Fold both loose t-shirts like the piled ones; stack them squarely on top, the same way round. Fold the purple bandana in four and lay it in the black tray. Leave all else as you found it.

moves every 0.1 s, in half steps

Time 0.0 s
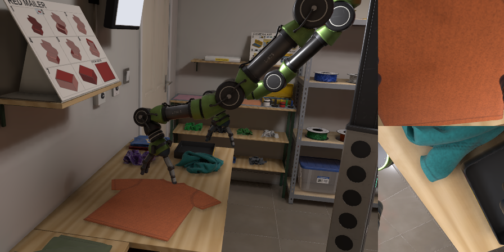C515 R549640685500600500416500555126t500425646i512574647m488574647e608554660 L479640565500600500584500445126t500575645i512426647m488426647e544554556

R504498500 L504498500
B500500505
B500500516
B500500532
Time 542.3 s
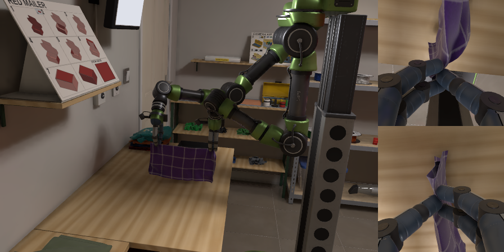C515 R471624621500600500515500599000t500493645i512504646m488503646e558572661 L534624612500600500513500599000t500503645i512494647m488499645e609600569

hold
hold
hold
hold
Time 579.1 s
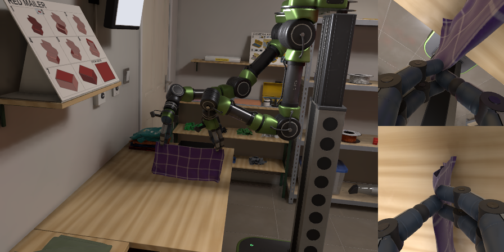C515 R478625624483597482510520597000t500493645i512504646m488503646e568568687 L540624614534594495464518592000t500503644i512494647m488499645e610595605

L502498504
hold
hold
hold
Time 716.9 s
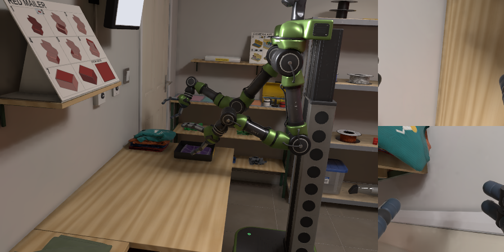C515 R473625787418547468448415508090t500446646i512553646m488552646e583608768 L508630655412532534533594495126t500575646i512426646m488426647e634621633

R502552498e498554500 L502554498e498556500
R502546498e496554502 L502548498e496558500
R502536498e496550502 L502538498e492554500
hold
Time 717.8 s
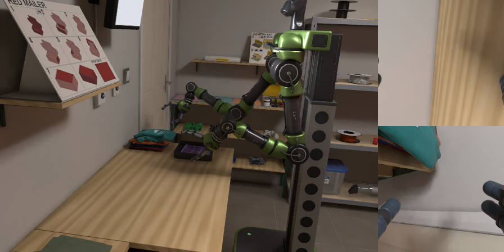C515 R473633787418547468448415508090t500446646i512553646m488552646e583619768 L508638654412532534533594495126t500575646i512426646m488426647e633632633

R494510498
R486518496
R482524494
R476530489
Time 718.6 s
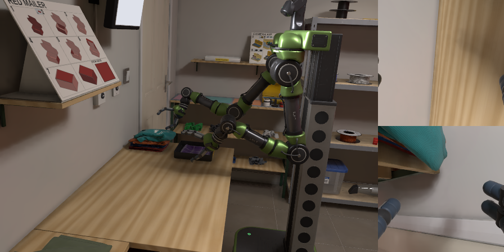C515 R465642785418547468448415508090t500446646i512553646m488552646e579617767 L508638654412532534533594495126t500575646i512426646m488426647e633632633

R462532481
R463530479
R461528479
R461526477
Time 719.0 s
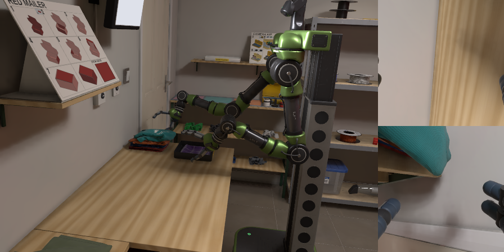C515 R459647781418547468448415508090t500446646i512553646m488552646e575614767 L508638654412532534533594495126t500575646i512426646m488426647e633632633

R461526477
R463522479
R467518479
R474512483
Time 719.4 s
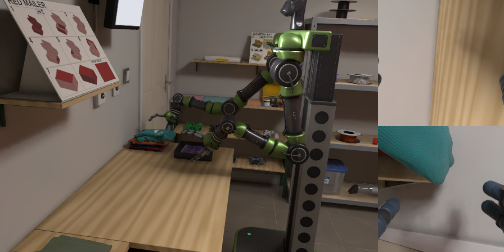C515 R453650779418547468448415508090t500446646i512553646m488552646e571611766 L508638654412532534533594495126t500575646i512426646m488426647e633632633

R480508487
hold
hold
R500500496
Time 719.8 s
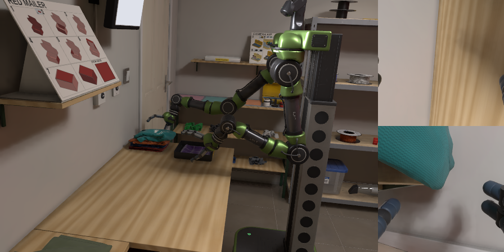C515 R451652777418547468448415508090t500446646i512553646m488552646e569609766 L508638654412532534533594495126t500575646i512426646m488426647e633632633

hold
hold
hold
R492498494
R484498490500498502500
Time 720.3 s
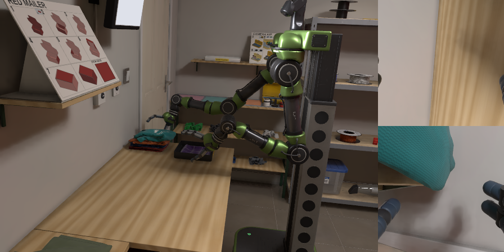C515 R450652777418547468448415508090t500446646i512553646m488552646e568609766 L508638654412532534533594495126t500575646i512426646m488426647e633632633

R476498485
R476498483
R476496483
R476496485
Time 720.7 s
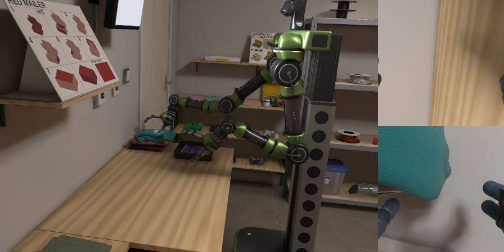C515 R446652774418546468449414508090t500446646i512553646m488552646e565606765 L508638654412532534533594495126t500575646i512426646m488426647e633632633

R478496485
R478496487
R482496488
R482494490
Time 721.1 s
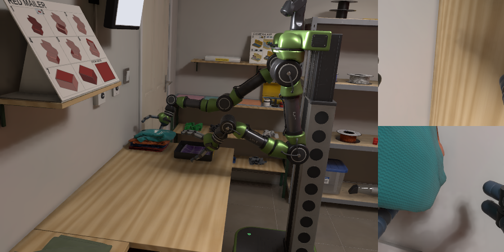C515 R443652772418546468449414508090t500446646i512553646m488552646e562603765 L508638654412532534533594495126t500575646i512426646m488426647e633632633

R484494492
R486494492
R486492494
R488492494
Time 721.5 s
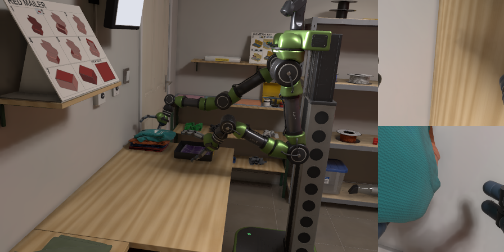C515 R440651771418546468449414508090t500446646i512553646m488552646e559600765 L508638654412532534533594495126t500575646i512426646m488426647e633632633

R490492494
R490492494
hold
hold
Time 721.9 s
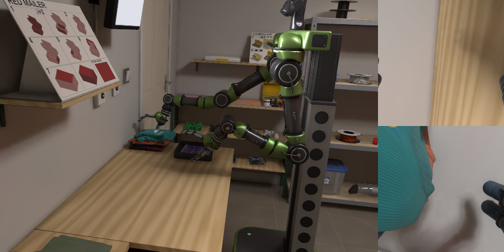C515 R438650770418546468449414508090t500446646i512553646m488552646e557598765 L508638654412532534533594495126t500575646i512426646m488426647e633632633

hold
R502496498
hold
hold
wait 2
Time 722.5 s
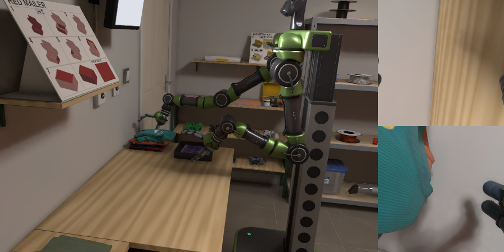C515 R438650770418546468449414508090t500446646i512553646m488552646e557598765 L508638654412532534533594495126t500575646i512426646m488426647e633632633

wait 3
R506498500500500498500t500505500i500495500m500495500
R508500498
R508500498t500505500i500495500m500495500
R508502498t500505500i500495500m500495500
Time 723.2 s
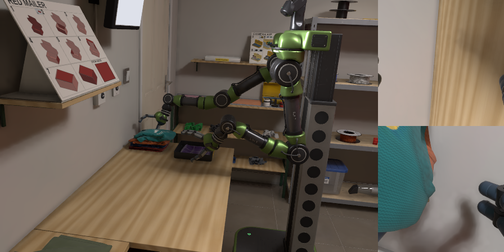C515 R439650770418547468448415508080t500451646i512548646m488548646e558598765 L508638654412532534533594495126t500575646i512426646m488426647e633632633

R508500498t500505500i500495500m500495500
Rt500505500i500495500m500495500
R508498498t500505500i500495500m500495500
Rt500505500i500495500m500495500
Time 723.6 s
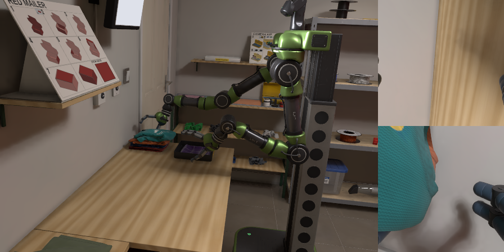C515 R439650770418547468448415508068t500457646i512542646m488542646e558599764 L508638654412532534533594495126t500575646i512426646m488426647e633632633

R508500498t500505500i500495500m500495500
Rt500505500i500495500m500495500
R506500498t500505500i500495500m500495500
R506500498t500505500i500495500m500495500
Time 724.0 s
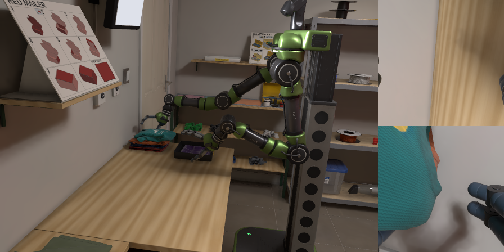C515 R440651770418547468448415508056t500463646i512536646m488536646e559600764 L508638654412532534533594495126t500575646i512426646m488426647e633632633

R508500498t500505500i500495500m500495500
R508502498t500505500i500495500m500495500
Rt500505500i500495500m500495500
R506500500t500505500i500495500m500495500
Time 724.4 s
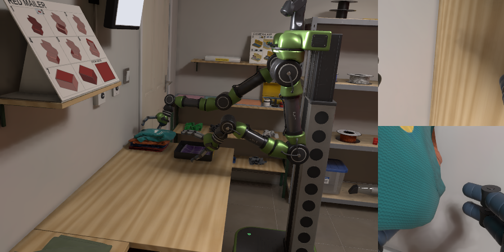C515 R441651770418547468448415508045t500469646i512531647m488530647e560601764 L508638654412532534533594495126t500575646i512426646m488426647e633632633

R506500500t500505500i500495500m500495500
R506500498t500505500i500495500m500495500
R508500498t500505500i500495500m500495500
Rt500505500i500495500m500495500
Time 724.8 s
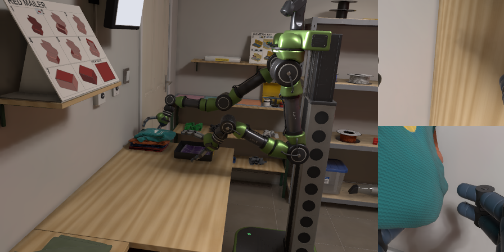C515 R442651770418547468448415508033t500475646i512525646m488525646e561602764 L508638654412532534533594495126t500575646i512426646m488426647e633632633

R508500498t500505500i500495500m500495500
R508502498t500505500i500495500m500495500
R508502498t500506500i500495500m500495500
R508502498t500506500i500495500m500495500
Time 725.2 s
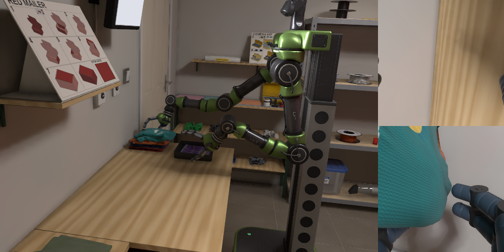C515 R442652770418547468448415508021t500481646i512519646m488519647e562603764 L508638654412532534533594495126t500575646i512426646m488426647e633632633

Rt500506500i500495500m500495500
R506500498t500506500i500495500m500495500
R506500498t500506500i500495500m500495500
R508502498t500506500i500495500m500495500
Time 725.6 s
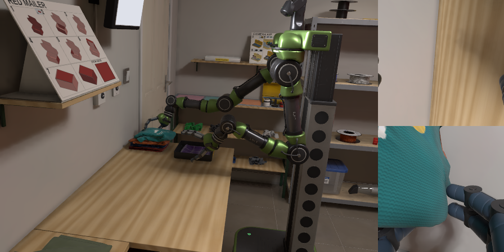C515 R443652769418547468448415508008t500488646i512514647m488513647e562604764 L508638654412532534533594495126t500575646i512426646m488426647e633632633

R508502498t500506500i500495500m500495500
Rt500506500i500495500m500495500
R506500500t500506500i500495500m500495500
Rt500506500i500494500m500495500
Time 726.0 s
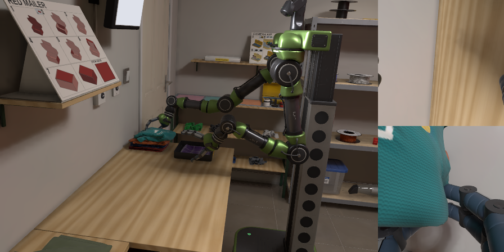C515 R444653769418547468448415508000t500494647i512510648m488509647e563605763 L508638654412532534533594495126t500575646i512426646m488426647e633632633

R504498500i500493499m500494499
Rt500503499i500492499m500493499
Rt500503498i500496498m500492499
Rt500509496i500493497m500494498
Rt500518491i500487494m500489494
Rt500525486i500481491m500483490
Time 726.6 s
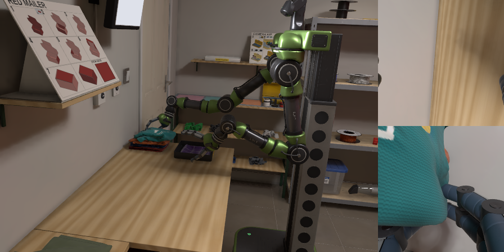C515 R444653769418547468448415508000t500494647i512508648m488506648e563605763 L508638654412532534533594495126t500575646i512426646m488426647e633632633

Rt500527484i500479489m500481489
Rm500481490
hold
Rt500525485
hold
Ri500480490
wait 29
R502496498502502500500
R502492498
R502488498
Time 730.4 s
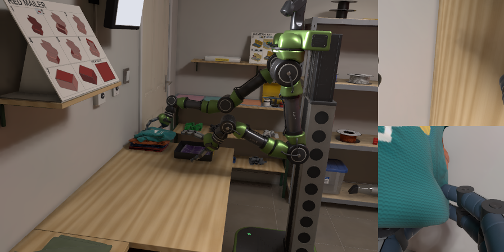C515 R444652769418548469448415507000t500496646i512508647m488506647e563605763 L508638654412532534533594495126t500575646i512426646m488426647e633632633

R502486498
R500482498
R500480498
R498478498
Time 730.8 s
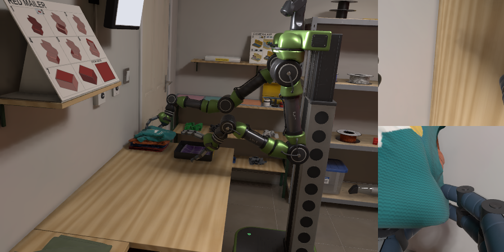C515 R444650769418548469448415507000t500496646i512508647m488506647e564605763 L508638654412532534533594495126t500575646i512426646m488426647e633632633

R498478498500500502500
R494478498
R494480498
R490482498
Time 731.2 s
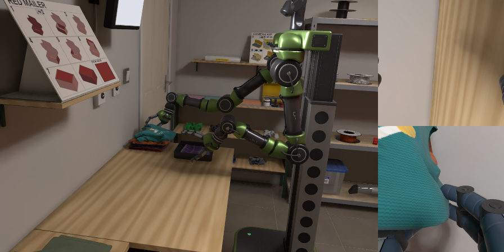C515 R443647769417547469449415507000t500496646i512508647m488506647e563605763 L508638654412532534533594495126t500575646i512426646m488426647e633632633

R490484496500498500500
R486486494500496500500
R486488494500494500500
R484490492500494500500
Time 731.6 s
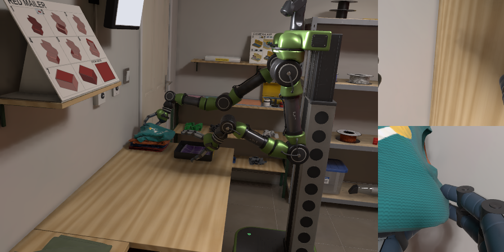C515 R440645768418547467448415506000t500496646i512508647m488506647e561602763 L508638654412532534533594495126t500575646i512426646m488426647e633632633

R486492492500494500500
R484492492500494500500
R486494492500494500500
R486496492500492500500
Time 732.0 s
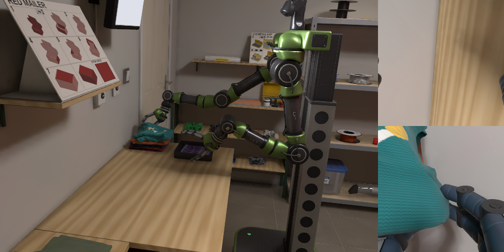C515 R438644767419547464448415505000t500496646i512508647m488506647e557598764 L508638654412532534533594495126t500575646i512426646m488426647e633632633

R486496492
R484498490500494500500
R484498490500494500500
R484500490500492500500
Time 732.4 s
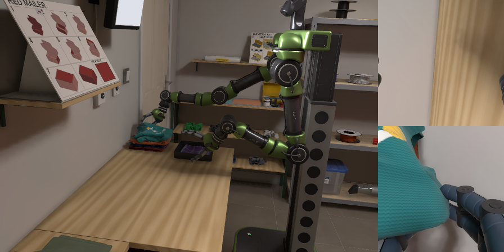C515 R435644765421547461448415503000t500496646i512508647m488506647e553593764 L508638654412532534533594495126t500575646i512426646m488426647e633632633

R484500490
R486500490500494500500
R490502490500494500500
R494500492
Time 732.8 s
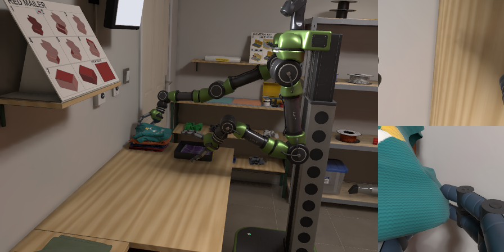C515 R432645764422547458448415501000t500496646i512508647m488506647e549585765 L508638654412532534533594495126t500575646i512426646m488426647e633632633

R498500494
R500498496502498500500
hold
hold
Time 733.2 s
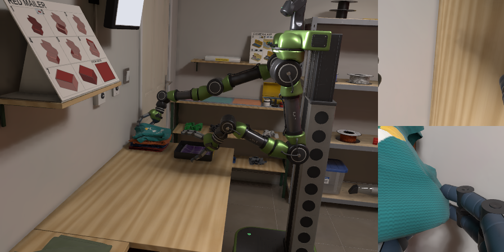C515 R432645763422547458448414500000t500496646i512508647m488506647e546580765 L508638654412532534533594495126t500575646i512426646m488426647e633632633

hold
hold
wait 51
R504498498498500500500t500524486
Rt500514492i500489494m500490494e476436507
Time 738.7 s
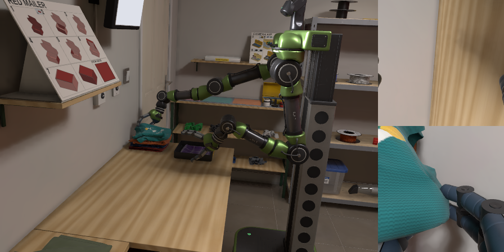C515 R432646763423547458448415501000t500496646i512508647m488506647e546579765 L508638654412532534533594495126t500575646i512426646m488426647e633632633

Rt500493498i500505498m500507498
R506496498t500482499i500517499m500518499e490480504
Rt500479500i500519500m500520500e502512500
Rt500481501m500515501
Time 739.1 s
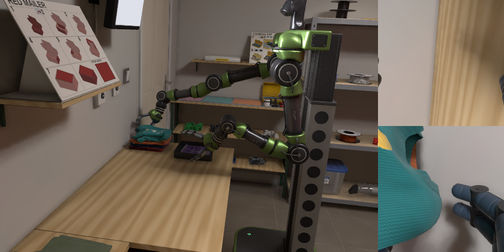C515 R431646763423547457448415501027t500479645i512523646m488523646e544574766 L508638654412532534533594495126t500575646i512426646m488426647e634632633

R506498498t500491500i500506500m500506500
Rt500497500m500501500
hold
R504498498500502500500e500512498
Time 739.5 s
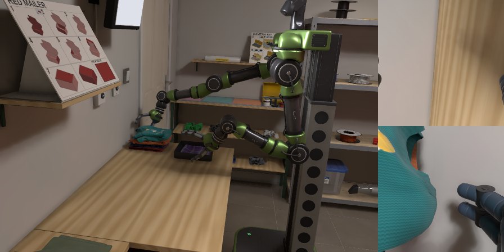C515 R432646763423547457448415501036t500473645i512526646m488526646e544575766 L508638654412532534533594495126t500575646i512426646m488426647e634632633

Re504516498
hold
R506498500500502500500
R506498502500504500500
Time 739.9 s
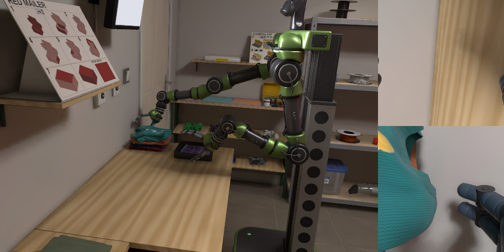C515 R431646763422547458448415501036t500473645i512526646m488526646e545577766 L508638654412532534533594495126t500575646i512426646m488426647e633632633

R508500506
R506498508500506500500
R506498510
R508500510500506500500
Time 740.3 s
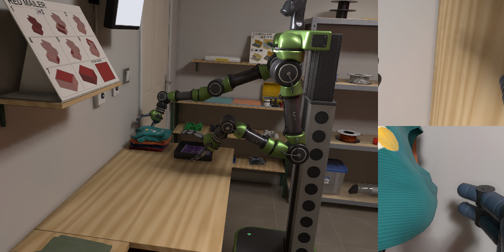C515 R432646765421547460447415503036t500473645i512526646m488526646e547581765 L508638654412532534533594495126t500575646i512426646m488426647e633632633

R506498512500506500500
R508500510500506500500
R506498512500506500500
R508498512500506500500
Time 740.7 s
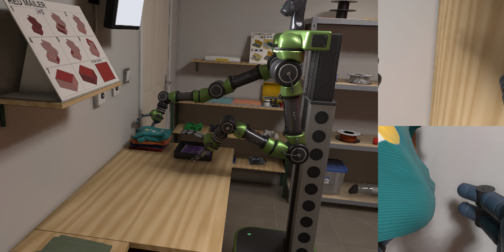C515 R432647767420547463447415505036t500473645i512526646m488526646e549584766 L508638654412532534533594495126t500575646i512426646m488426647e633632633

R508498514500506502500
R508500514500506500500
R508500516500506500500
R506498516500506500500
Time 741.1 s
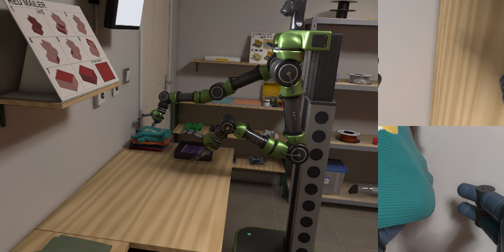C515 R433647769419547466448415506036t500473645i512526646m488526646e550587766 L508638654412532534533594495126t500575646i512426646m488426647e633632633

R508500518500506500500
R508502518500508500500
R509504520500508500500
R509506520500508502500
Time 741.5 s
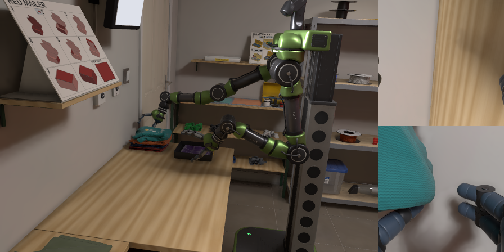C515 R434647773418547469448415509036t500473645i512526646m488526646e551589767 L508638654412532534533594495126t500575646i512426646m488426647e633632633

R509508522500508502500
R509508522500508502500
R509506522500508500500
R511506522500508500500
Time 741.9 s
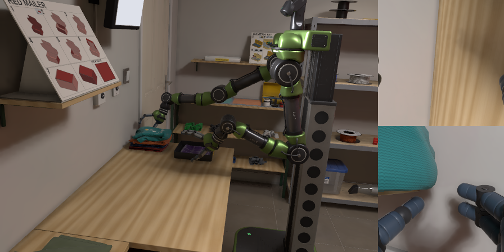C515 R435649776416547472449415511036t500473645i512526646m488526646e553591767 L508638654412532534533594495126t500575646i512426646m488426647e633632633

R509504520500508500500
R510502518500506500500
R510500518500506500500
R510500516
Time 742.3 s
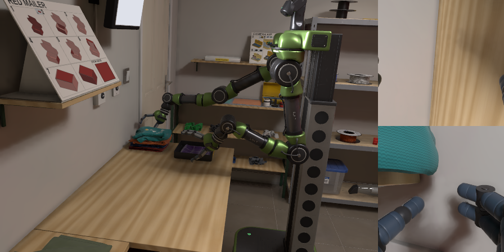C515 R436650780415547475449415513036t500473645i512526646m488526646e555593768 L508638654412532534533594495126t500575646i512426646m488426647e633632633

R510500516500504500500
R510498514
R508498510
hold
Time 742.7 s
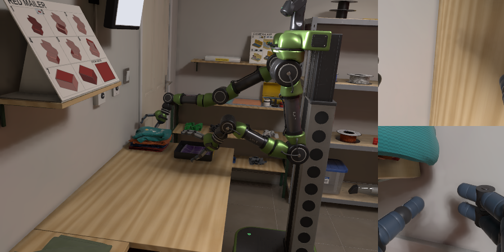C515 R437650782415547476449415513036t500473645i512526646m488526646e556594769 L508638654412532534533594495126t500575646i512426646m488426647e633632633

R504498502
hold
hold
R508494504500502500500t500495500i500505500m500505500
R514490512t500487500i500513500m500513500
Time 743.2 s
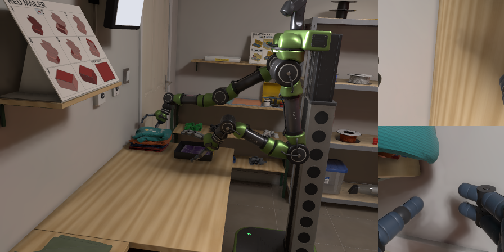C515 R437650782415547477449415514041t500470645i512529646m488528646e556594769 L508638654412532534533594495126t500575646i512426646m488426647e633632633

R521484523500502502500t500479500i500521500m500521500
R529478531498502504500t500475500i500525500m500526500
R539474537498504504500t500475500i500524500m500525500
R547468541498504504500t500475500i500525500m500525500
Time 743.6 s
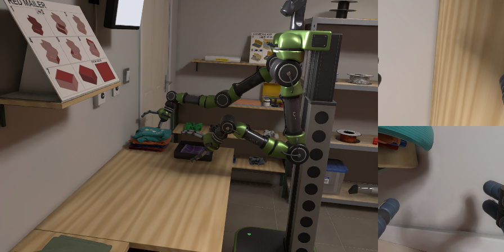C515 R441647787414546478451414515099t500441646i512557647m488558647e560599770 L508638654412532534533594495126t500575646i512426646m488426647e633632633

R555468541500504504500t500481500i500521499m500520499
R561466536502504504500i500513499
R565466526504504504500t500495500
R570466518504504506500
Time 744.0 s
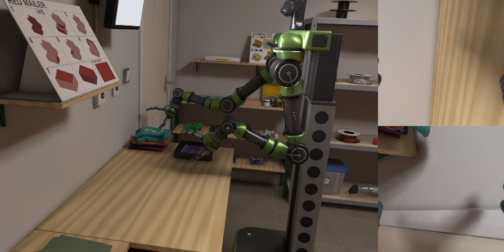C515 R451642793413544480453413515126t500425646i512574646m488574646e568607771 L508638654412532534533594495126t500575646i512426646m488426647e633632633

R572468510506504506500
R574470506506506506500
R574470502508506504500
R576472500508506504500
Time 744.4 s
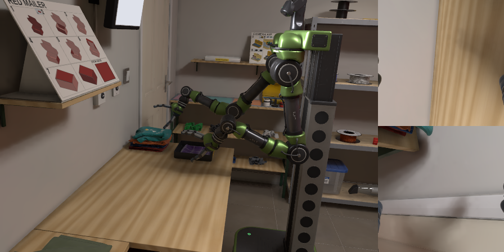C515 R462637794411542485455411514126t500425646i512574646m488574646e578616768 L508638654412532534533594495126t500575646i512426646m488426647e633632633

R576474498508504504500
R576478498508504504500
R576482496508504504500
R578486492506504502500
